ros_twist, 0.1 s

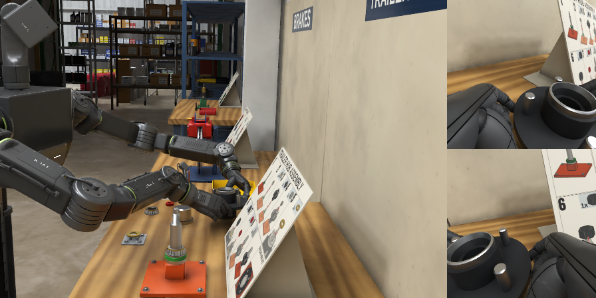R 544 228 893, 15 73 -67, 98 -20 0, 37, tips 6 5 104, 11 73 105, 5 37 61, -8 34 54, -18 33 49. L 562 332 893, -15 -73 -67, -98 19 0, 36, tips 7 -7 104, 11 -73 105, 5 -37 60, -8 -34 53, -18 -33 48. Base. Camera 872 -1096 1368, -23 95 -21, 97 24 2

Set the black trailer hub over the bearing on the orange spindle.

right_twist: {linear: {x: -0.001, y: 0.000, z: 0.006}, angular: {x: 0.00, y: 0.00, z: 0.00}}
right_gripper: {position: 0.027}
right_thumb: {thumb_x: 0.000, thumb_y: 0.036, thumb_z: -0.005}
right_index: {index_x: 0.004, index_y: -0.033, index_z: -0.003}
right_middle: {middle_x: 0.000, middle_y: 0.000, middle_z: -0.010}
right_ring: {ring_x: 0.000, ring_y: -0.001, ring_z: -0.011}
right_little: {little_x: 0.008, little_y: 0.000, little_z: -0.016}
left_twist: {linear: {x: 0.006, y: 0.000, z: 0.003}, angular: {x: 0.00, y: 0.00, z: 0.00}}
left_gripper: {position: 0.035}
left_thumb: {thumb_x: 0.000, thumb_y: 0.000, thumb_z: 0.000}
left_index: {index_x: 0.000, index_y: 0.000, index_z: 0.000}
left_middle: {middle_x: 0.000, middle_y: 0.000, middle_z: 0.000}
left_ring: {ring_x: 0.000, ring_y: 0.000, ring_z: 0.000}
left_little: {little_x: 0.000, little_y: 0.000, little_z: 0.000}
cmd_vel: {linear: {x: 0.000, y: 0.000}, angular: {z: 0.00}}
